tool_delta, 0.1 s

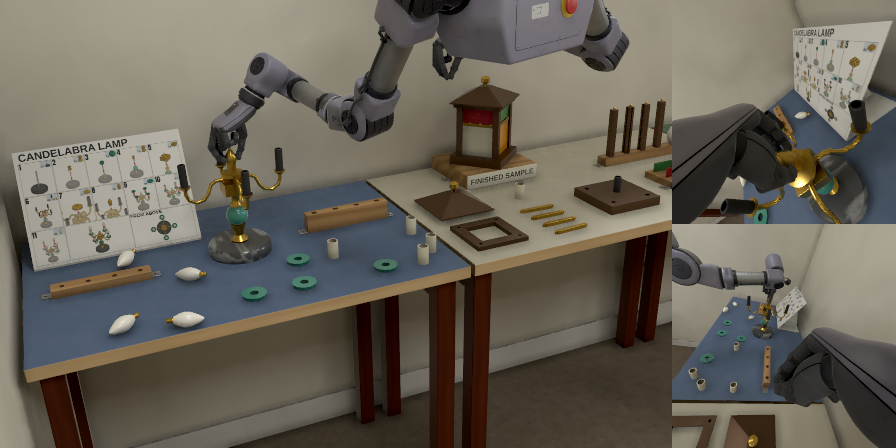R 268 455 1984, -5 94 -33, -100 -5 2, 0, tips 15 41 124, 21 51 125, 5 49 125, -12 41 60, -27 39 55. L -285 578 1773, 0 100 0, 95 0 32, 20, tips 15 -30 124, 22 -65 125, 5 -65 125, -11 -40 60, -27 -37 55. Base. Camera 831, -2 40 92, 100 5 0

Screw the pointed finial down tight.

R500500500t500503499i500498499m500500499r500500500l500500500 L499500500500500553485t502483495i499508498m500507498r500499498l500500499 B500500500
